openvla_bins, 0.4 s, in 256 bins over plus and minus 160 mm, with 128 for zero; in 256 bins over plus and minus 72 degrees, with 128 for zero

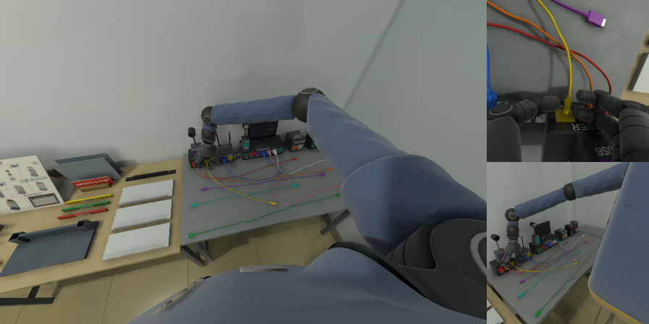R -230 18 1020, -21 63 74, -92 13 -37, 23, tips 0 -24 159, 15 22 160, -15 22 160. Base. Head -12 50. Camera 1624, 0 -64 -77

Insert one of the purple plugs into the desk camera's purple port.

129 126 123 128 128 128 36 128 129 128 128 128 128 128 128 128 128 128 128 128 128
